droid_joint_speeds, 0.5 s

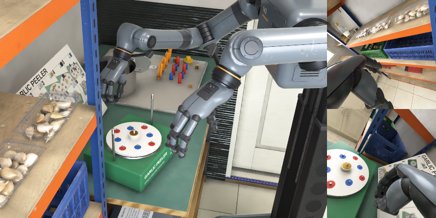R joints 32 32 -32 101 48 -71 -5, 605 -86 174, 1 -1 -100, 66 75 0, 22, tips 16 27 123, 25 65 125, 6 65 124, -14 43 56. L joints 66 134 -66 123 -88 56 -134, 428 431 385, 0 0 -100, -87 -50 1, 96, tips 17 13 122, 29 -106 123, 6 -107 125, -18 -107 121. Torso joints 742. Base. Camera 593 1201 958, -10 -83 -54, -99 10 3

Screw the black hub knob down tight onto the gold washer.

[0.27, -0.22, -0.27, -0.16, 0.57, -0.14, -0.86, 0.92, 0.000, 0.000, 0.000, 0.000, 0.000, 0.000, 0.000, 0.000, 0.000, 0.000, 0.000, 0.000, 0.00, 0.00, 0.00, 0.00, 0.00, 0.00, 0.00, 0.00, 0.000, 0.000, 0.000, 0.000, 0.000, 0.000, 0.000, 0.000, 0.000, 0.000, 0.000, 0.000, 0.000, 0.000, 0.000, 0.000]
